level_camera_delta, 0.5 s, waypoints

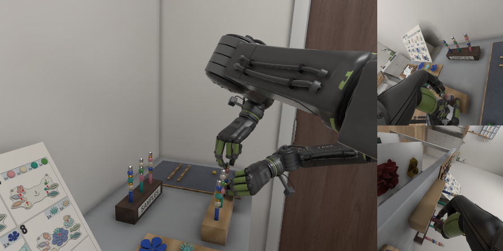R 123 335 643, -89 37 27, -29 -1 -96, 0, tips 15 35 124, 17 55 126, 7 45 62, -10 43 56, -22 41 51. L 123 249 647, 0 100 0, 83 0 55, 17, tips 15 -31 124, 23 -62 126, 6 -63 125, -10 -40 66, -21 -39 60. Base. Camera 404, 1 21 98, 100 -3 0

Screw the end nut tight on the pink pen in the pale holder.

R500500500500499500499t501515495i501485494m500500500r500500500l501500500 L501500498500501500483t500494500i500510500m500510500l500500500 B501500500
